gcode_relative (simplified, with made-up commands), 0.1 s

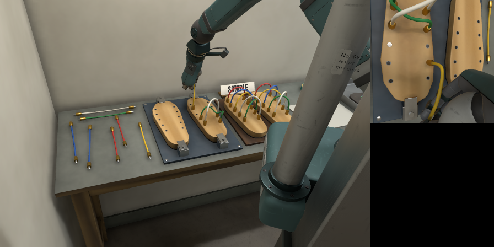R 471 466 93, 72 4 -69, -67 32 -67, 0, tips 16 40 124, 21 54 124, 4 50 121. Base. Camera -436 279 612, 77 18 -61, 27 -96 6

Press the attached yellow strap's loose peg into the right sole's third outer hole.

G91 G1 X-2.7 Y-3.0 Z2.4 A1.9 B0.2 C-3.2 S0.0
